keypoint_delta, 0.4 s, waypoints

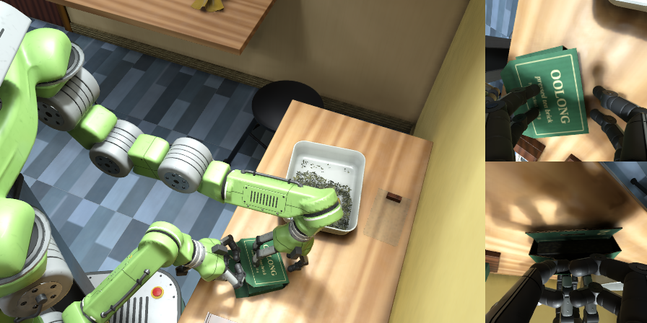R -10 1074 483, 64 75 13, -19 0 98, 0, tips 0 -1 145, 18 11 109, -18 11 108, -18 -11 108. L 75 1078 510, -33 94 -1, 94 33 2, 70, tips 18 43 147, 18 -43 147, -18 -47 147, -18 43 147. Base. Camera 1907, 0 80 60, 100 0 0

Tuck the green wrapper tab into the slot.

R478517499500500501500500501t500499502i500500500m500500500r500500500 L500500500505502500496500498t500500500i500499500m500503500r500501500 B500500500
